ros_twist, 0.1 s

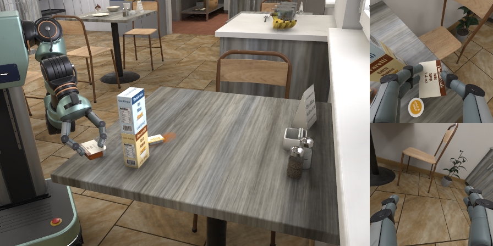R 402 -256 590, 81 48 -34, 58 -72 38, 126, tips 0 -75 146, 12 74 147, -12 74 147. L 602 259 816, 63 16 -76, 8 -99 -14, 33, tips 0 26 145, 12 -24 147, -12 -26 147. Camera 1426 164 1252, -82 37 -43, 42 91 -3

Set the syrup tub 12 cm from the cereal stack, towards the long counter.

right_twist: {linear: {x: 0.000, y: 0.000, z: 0.000}, angular: {x: 0.00, y: 0.00, z: 0.00}}
right_gripper: {position: 0.126}
right_thumb: {thumb_x: 0.000, thumb_y: 0.000, thumb_z: 0.000}
right_index: {index_x: 0.000, index_y: 0.000, index_z: 0.000}
right_middle: {middle_x: 0.000, middle_y: 0.000, middle_z: 0.000}
left_twist: {linear: {x: 0.131, y: -0.002, z: -0.008}, angular: {x: -0.02, y: -0.01, z: 0.52}}
left_gripper: {position: 0.019}
left_thumb: {thumb_x: 0.000, thumb_y: 0.000, thumb_z: 0.000}
left_index: {index_x: 0.000, index_y: 0.000, index_z: 0.000}
left_middle: {middle_x: 0.000, middle_y: 0.000, middle_z: 0.000}
